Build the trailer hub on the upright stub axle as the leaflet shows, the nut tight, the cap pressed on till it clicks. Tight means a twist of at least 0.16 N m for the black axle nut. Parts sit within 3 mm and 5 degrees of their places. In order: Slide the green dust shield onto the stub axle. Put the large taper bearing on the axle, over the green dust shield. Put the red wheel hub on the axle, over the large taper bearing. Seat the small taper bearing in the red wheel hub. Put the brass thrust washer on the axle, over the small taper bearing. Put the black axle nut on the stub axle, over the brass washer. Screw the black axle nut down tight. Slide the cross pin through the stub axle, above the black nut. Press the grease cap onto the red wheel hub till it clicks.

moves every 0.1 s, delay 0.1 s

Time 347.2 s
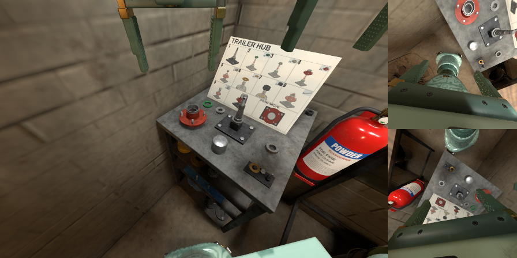C547 R548518310499600500400499496110e605491276 L489526311499600499600501504110e429487275

hold
hold
hold
R500501500e499496494 L500501500
R500508501e499500494 L500508501e499508503
R499516501e500515503 L499517501e497516506
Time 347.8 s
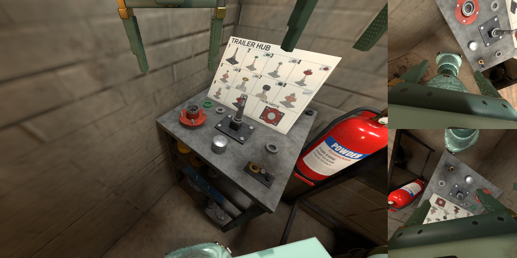C547 R549518310499600500400499496110e605490274 L489526311499600499600501504110e429487275

R500523502499500500500e502527511 L499523502499500500500e495522509
R500526502e504531513 L500525502e495524510
R500524499e504529512 L501523499e495522509
R500518497e503525509 L501518497e495519506
R501510496501500500500e501520505 L500510496501500500500e497515503
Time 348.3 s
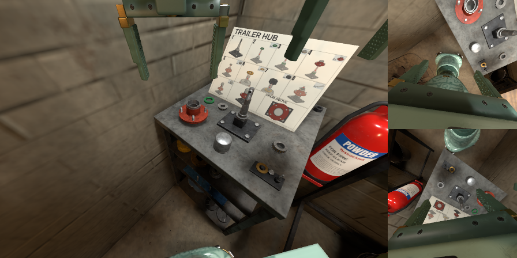C547 R549519304499600499400499496110e608494275 L490528306499600498600501504110e427488274

R501502497e500511502 L500502497
R500498498
hold
hold
hold
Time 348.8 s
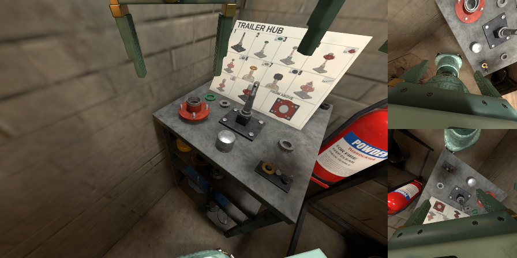C547 R550516302499600500400499496110e608493274 L490525304499600499600501504110e427486273

R496505508499505500494
R492508517497511500481
R486512530495516500500
R482516538494521501486
R480518542494523502500
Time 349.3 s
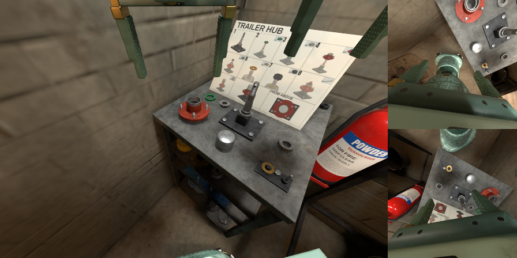C547 R546521312499600494401500515078e602494282 L490525304499600499600501504110e427486273

R479518543494524502494
R478519543494525503500
R478519543494524504500
R479520544494524504500
R479521543495525505500
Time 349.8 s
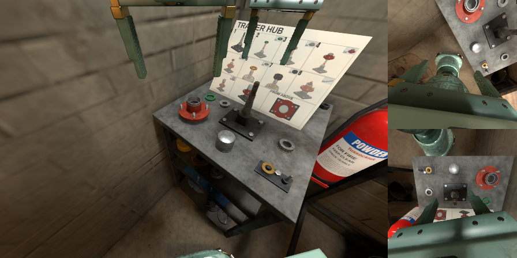C547 R534531335489598484418500557071e587500298 L490525304499600499600501504110e428486273

R479523542496526506500
R479526541496526506500
R480529541496525506500
R481531539497525507500
R481533537498526507500
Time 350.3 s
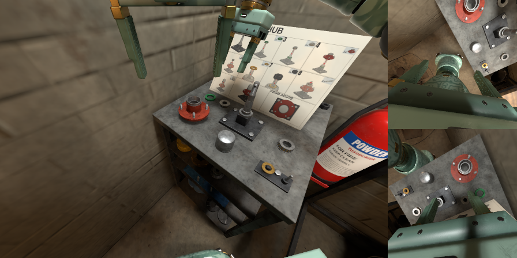C547 R523547360470594485458501591071e575513308 L490525304499600499600501504110e428486272

R482535536499526507500
R483537535499525508500
R485538533500524508500
R487535529500523507500
R489530525501520506500
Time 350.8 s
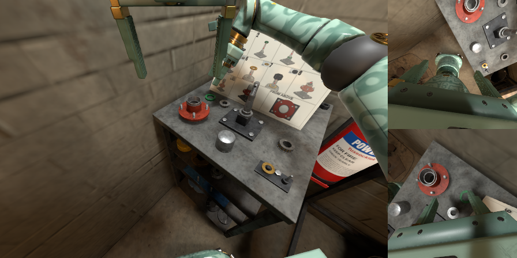C547 R515566377455589498498501600071e570529314 L490525304499600499600501504110e428486272

R492522519501515504500
R495514512501510503500
R497506506
hold
hold
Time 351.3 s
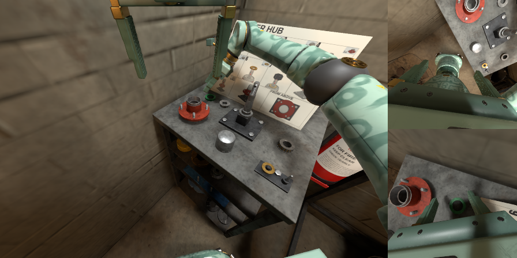C547 R512575384451587508518501598071e568535314 L490525304499600499600501504110e427486273

hold
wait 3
R501499499
hold
R500498499
hold
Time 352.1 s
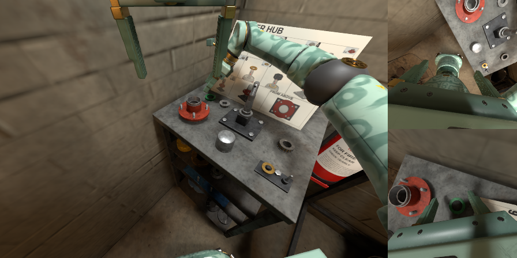C547 R512575384451587508518500598071e569535314 L490525304499600499600501504110e427486273

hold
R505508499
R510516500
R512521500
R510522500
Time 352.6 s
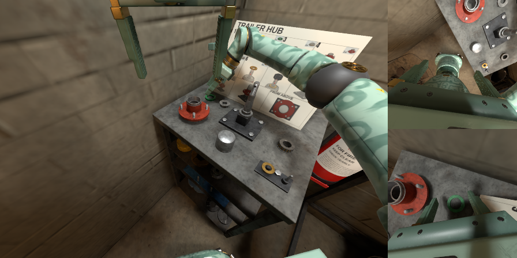C547 R516582384451587508517500598071e571538314 L490525304499600499600501504110e427486273

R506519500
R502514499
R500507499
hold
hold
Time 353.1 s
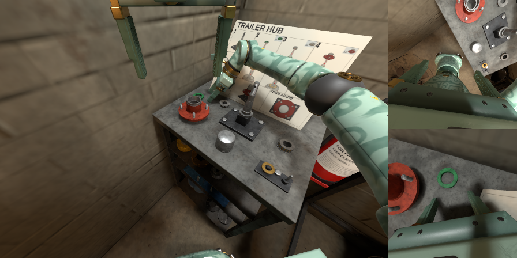C547 R517587384451587508517500598071e573541314 L490525304499600499600501504110e427486273

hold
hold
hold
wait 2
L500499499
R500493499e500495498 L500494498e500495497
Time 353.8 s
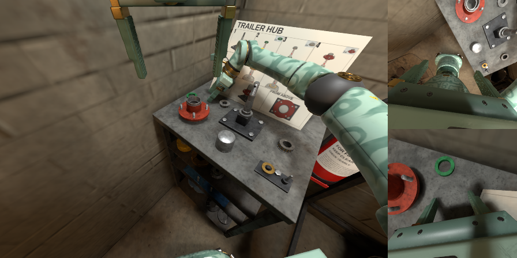C547 R517587384451587508517500598071e573541314 L490525304499600499600501504110e427486273

R500484499501500500500e497487496 L501486497501500500500e502487494
R500476498e493480494 L501478496e503480492
R500472498e489475494 L500473497e505477490
R500479499e488479494 L500479499e504480493
R500483500e487481494 L500483500e503482494
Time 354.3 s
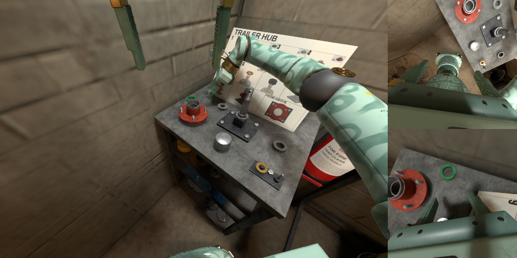C547 R516584389451587509517499598071e568540316 L490523307499600500600501504110e429485273

R500484500e485481494 L499483501e503482495
R500483500e481480494 L499481500e504482495
R499486500e475482494 L500484500e503483496
R499493500499500500500e467487494 L500492502e502488499
R500499500e476494496 L500498502499500500500e500495501
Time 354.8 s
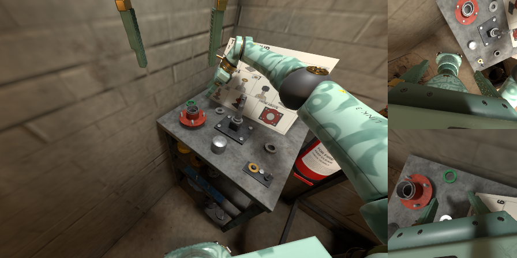C547 R515588394451587509517500598071e554541318 L489526313499600500600501504110e429487276

Re492500498
hold
R500498500
L500499498
R498499500500503500500 L494499497501498500500
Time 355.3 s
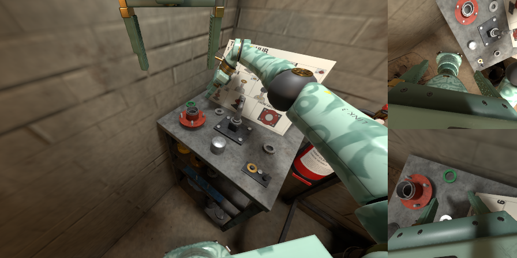C547 R515588394451587508517500598071e551541318 L489526313500600499600501504110e430487276

R494501502500507500500 L486499494501493500500
R489502502501513501495 L475499489500487500500
R482503503501519501500 L462499484500482500500
R479504503501523501496 L457499483501480500500
R477504503501524502500 L460499484501481500500
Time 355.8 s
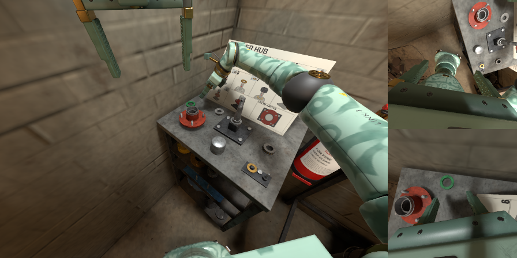C547 R507591396455586525548499588063e563542317 L472526306500600501594500533110e413487271

R478505504501525502500 L468499487500485500500
R479506504501526502500 L478499490500489500500
R481505503501524501500 L487499494500494500500
R483505503500521501500
R487503502500516501500 L499499499
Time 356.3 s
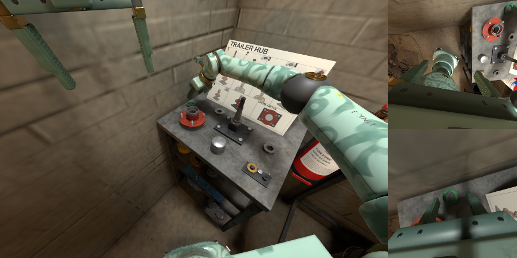C547 R497594398467584542578499563063e559543318 L463526303500600501589500546110e403488265

R491502501500511501500
R495501500501507500500
R499500500 L500499499500499500500
hold
hold
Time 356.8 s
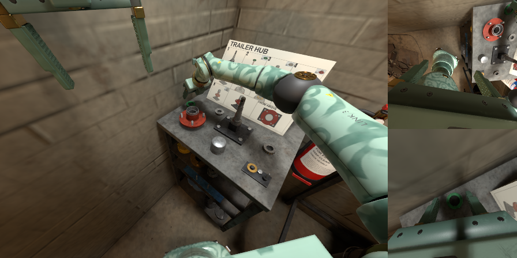C547 R494595399471584547585499553063e556543318 L463526303500600501589500546110e403488265

hold
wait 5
R500508499
R500516499
R500521499499500500500
R499520499
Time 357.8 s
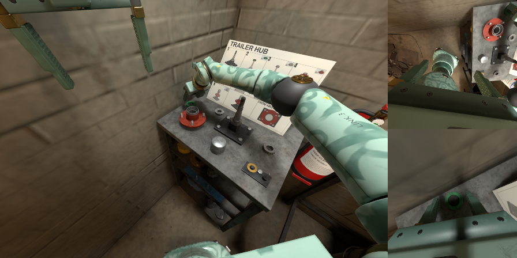C547 R494602399471584546585500553063e555546317 L463526303500600501589500546110e403488265

R499517499
R500512499
R500507499
hold
hold
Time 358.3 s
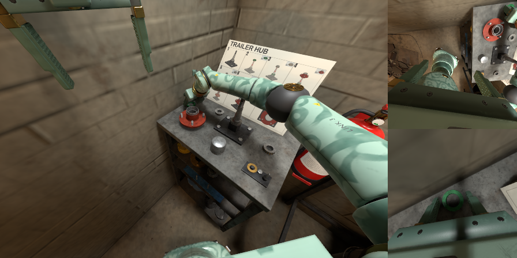C547 R494607398471584546585500553063e554549317 L463526303500600501589500546110e403488265

hold
R501499500500500500460
R501499500500500500460
R500499499500500500460
R500499499500500500490
R501494499500501500490
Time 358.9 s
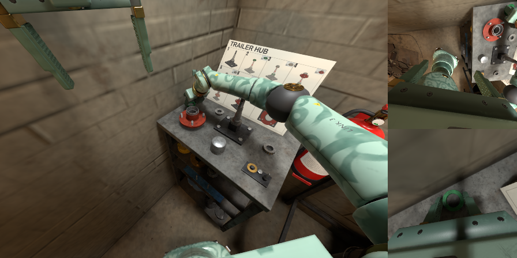C547 R494606398471584546585500553049e554549317 L463526303500600501589500546110e403488265

R502485499500502500490
R506476495501506500500
R513471489500513500500
R519469484499519500500 L501499498
R523466482499523500500
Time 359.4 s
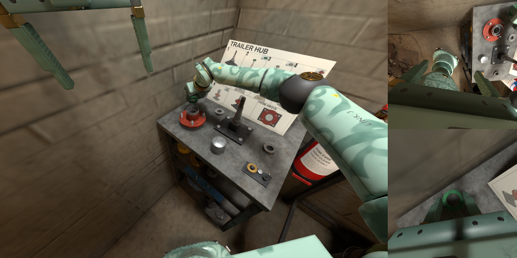C547 R499594394480584551593500537049e562540317 L463526303500600501589500546110e403488265

R525465480500525499500
R525465480500526499500
R526464479499527499500
R525464479499526499500
R525465479499526499500
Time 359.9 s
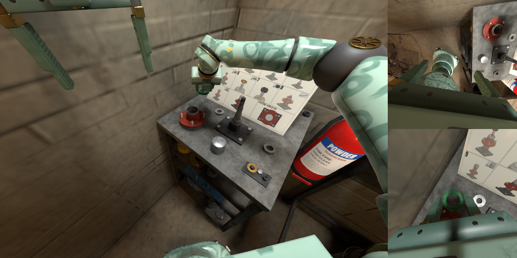C547 R514573382508583554599500485049e570524315 L463526303500600500589500546110e403488265

R526465478499527499500
R526468477499526499500
R526472476499526499500
R527477475499526499500
R527482475499526499500
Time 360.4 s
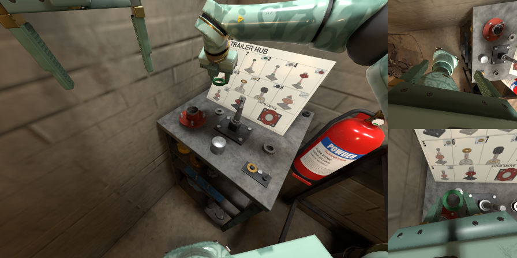C547 R527559371530584545583500444049e572510310 L463526303500600501589500546110e403488265

R527487473499527499500
R528493472499527500500
R527500473499524500500
R525505475499521499500
R520506480500517499500
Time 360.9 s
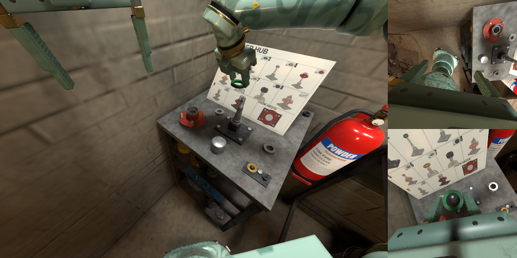C547 R541557357547584527549500413049e577505306 L463526303500600501589500546110e403488265

R513506486500512499500
R508504491499507500500
R503501496499503500500
hold
hold
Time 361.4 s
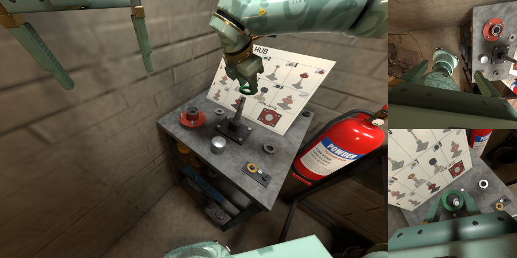C547 R545559353551584521538500408049e579505306 L463526303500600501589500546110e403488265

R500500499
hold
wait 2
R498505495
R496512492
R497521493
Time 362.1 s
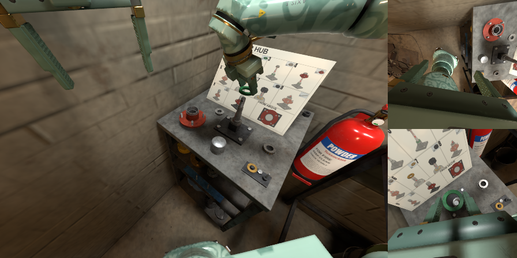C547 R544561351551584521538500408049e579506306 L463526303500600501589500546110e403488265

R498529497
R499535499500500501500
R500537500
R500537499
R500533499
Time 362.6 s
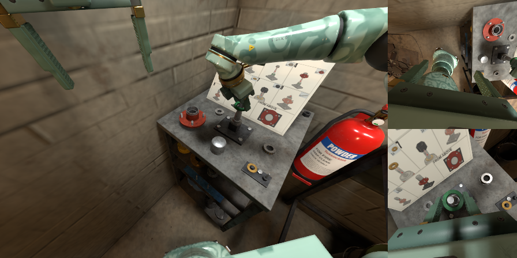C547 R544579350550584521538500408049e580518311 L463526303500600501589500546110e403488265

R500525499
R500518499
R500513499
R500510499
R500506499
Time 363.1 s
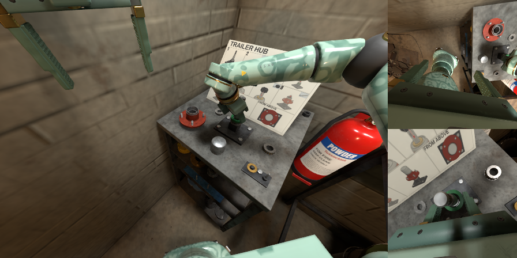C547 R544591350550584521539500408049e579524312 L463526303500600501589500546110e403488265

hold
hold
hold
R500499499500500500516
hold
hold
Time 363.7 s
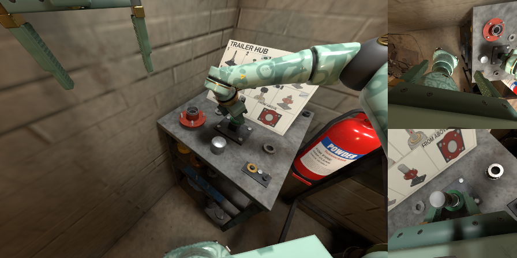C547 R544591350550584521539500408064e579524312 L463526303500600501589500546110e403488265

hold
R498494499
R495484497
R490475493
R485470488
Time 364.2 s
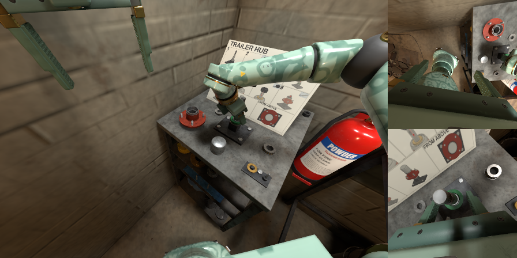C547 R542587350550584521538500408065e578521312 L463526303500600501589500546110e403488265

R481477480
R479492469
R482505463499501501500
R488512462
R503515466499500501503
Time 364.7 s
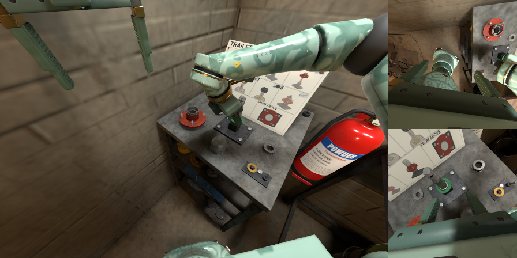C547 R532581335550584520538500407065e573518313 L463526303500600501589500546110e403488265

R522516474499500501500
R538515482499500502500
R548513490
R550511496
R550509499500501501500
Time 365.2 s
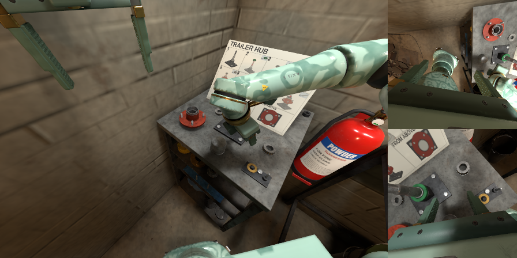C547 R551590325547586520539500408068e594523306 L463526303500600501589500546110e403488265

R549508500500501501503
R545507500
R536505501
R525503501500500500500
R514502500
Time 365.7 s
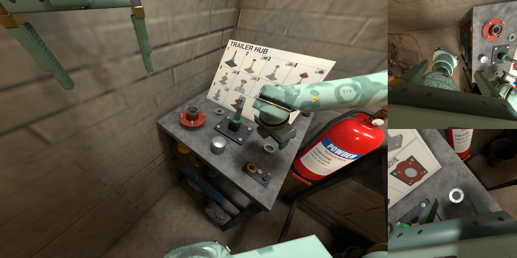C547 R572594324546587519538500407071e613527292 L463526303500600501589500546110e403488265

R506500500
hold
hold
hold
hold
R498509499
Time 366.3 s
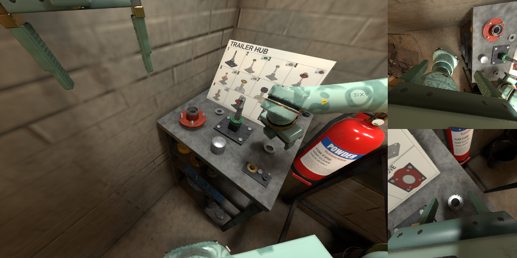C547 R574594325546587519538500408071e614527291 L463526303500600501589500546110e403488265

R497519498
R497523498
R497522498
R499519498
R500514499
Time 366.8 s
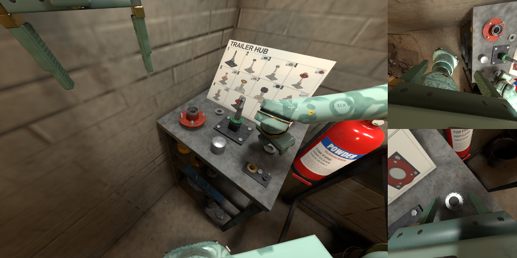C547 R573605324546586519538500408071e612533294 L463526303500600501589500546110e403488265

R500508500
hold
hold
hold
R500499499500500500470
hold
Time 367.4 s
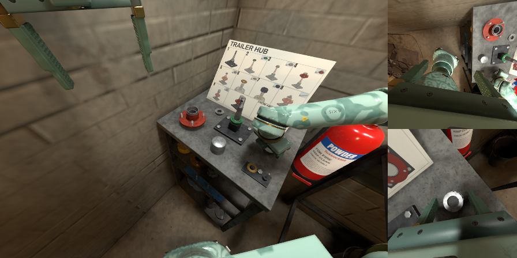C547 R573608324546587519538500408071e612534294 L463526303500600501589500546110e403488265

hold
hold
R499494500
R499485500
R496474503500500500490
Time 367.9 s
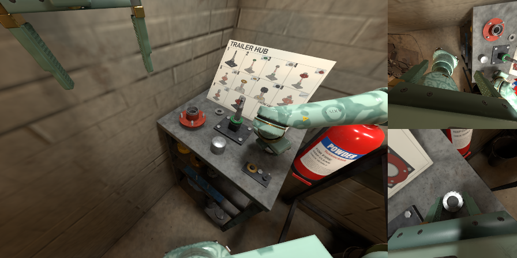C547 R573606324546587519538500408049e612532294 L463526303500600501589500546110e403488265

R491465508
R486459513
R484457514
R483455515
R483455515
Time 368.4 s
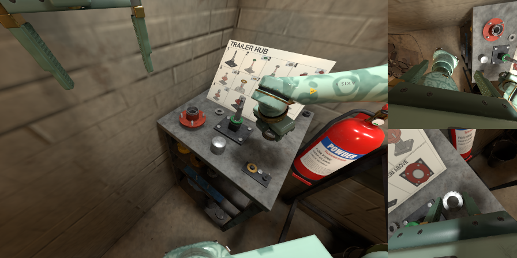C547 R566583331546587519538500407048e607521296 L463526303500600501589500546110e403488265

R482456516
R481457517
R479460518500499500500
R476464521
R474475524
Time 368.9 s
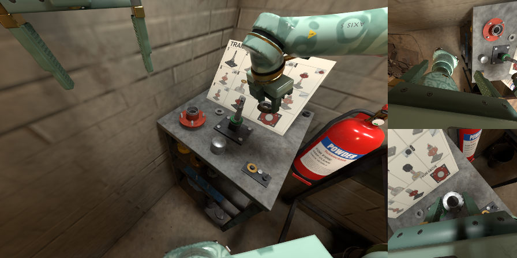C547 R555560341546587519538499408048e594508300 L463526303500600501589500546110e403488265

R473490524
R477501520
R485507514
R493507507
R497503502
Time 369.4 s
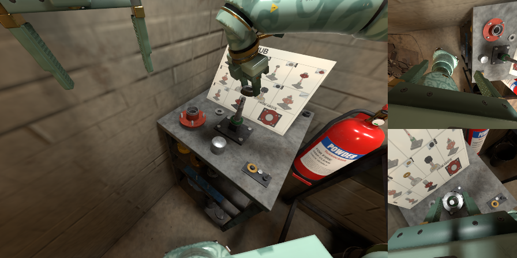C547 R545560350546587519538500408048e582507306 L463526303500600501589500546110e403488265

hold
R500500499
hold
hold
hold
R500509499
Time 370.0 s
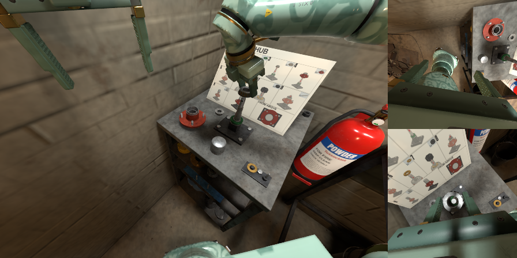C547 R544561351546587519539500408048e582508306 L463526303500600501589500546110e403488265

R500520500
R500531500
R500538500
R500540499
R500538499
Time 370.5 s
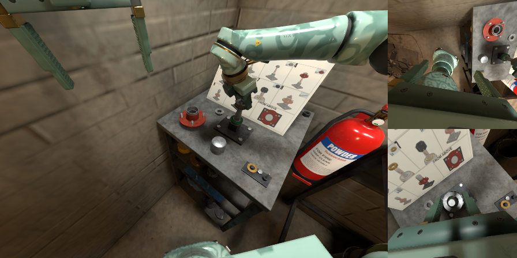C547 R544580351546586519539500408048e583518310 L463526303500600501589500546110e403488265

R499530499
R499523499
R500517499
R500513499
R500506499
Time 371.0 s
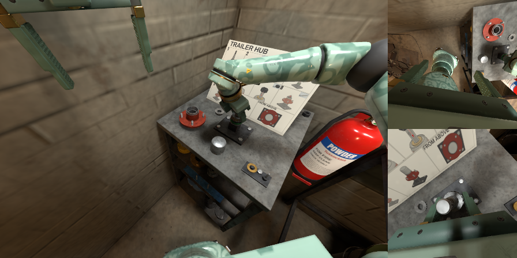C547 R544590351547586520539500408048e582525312 L463526303500600501589500546110e403488265

R500503499
hold
hold
R500500500500500500500
hold
hold
hold
R500499500
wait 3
R500500500500500500516
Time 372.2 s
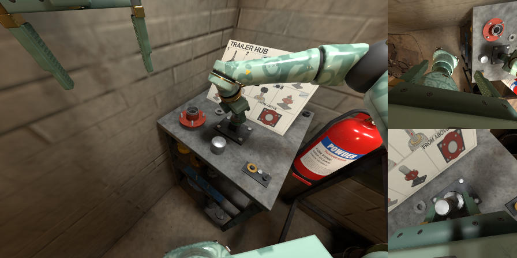C547 R544590351547586520539500408048e582525312 L463526303500600501589500546110e403488265

hold
hold
R500499499
R499497498
R496489497
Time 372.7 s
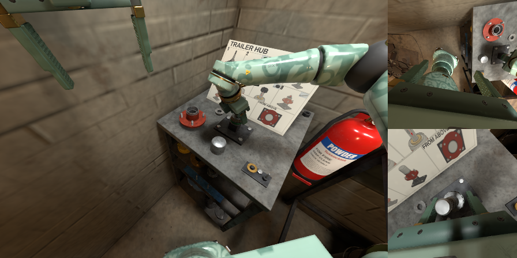C547 R544589351547586519539500408064e582525312 L463526303500600501589500546110e403488265

R491480496500500501500
R484468496
R478461498
R472467503500499499500
R467480508499497499508
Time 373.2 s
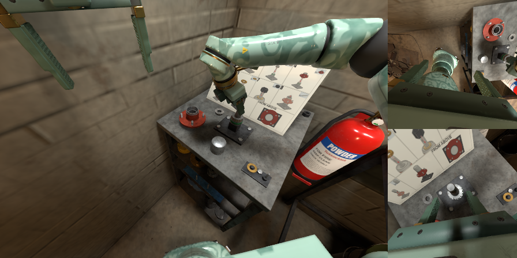C547 R534574350546586520539500408064e574516312 L463526303500600501589500546110e403488266

R459496513499493500500
R453509516500488501505
R452518516501485501500
R454522515501484500500
R457523514501484500500
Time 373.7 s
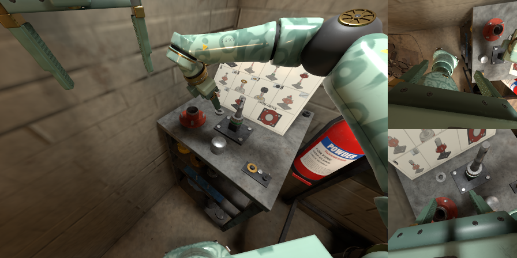C547 R508579360541586530560499420077e552520315 L463526303500600501589500546110e403488265

R463521513501486501500
R473517509500490501500
R483511506500493501500
R492505503
hold
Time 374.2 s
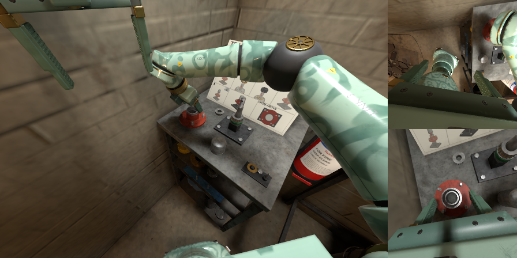C547 R497586364536587535570499429077e542527315 L463526303500600501589500546110e403488265

hold
hold
hold
R501507502
R502514505
R501519504
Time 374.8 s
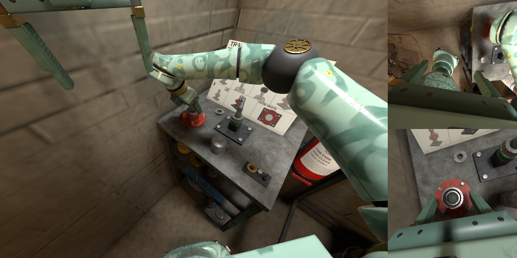C547 R498590365536587535570500429077e542529315 L463526303500600501589500546110e403488265

R500520501
R500518500
R500514499
R500508499
hold
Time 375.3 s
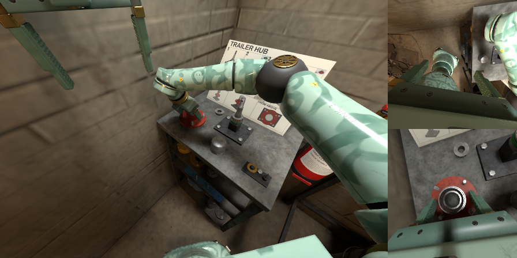C547 R498598365536587535570500429077e541534316 L463526303500600501589500546110e403488265

hold
R500500499500499500460
R500500499500499500460
R500499500500500500460
R500499500500500500490
R501498500500500500490
R501493500500500500490
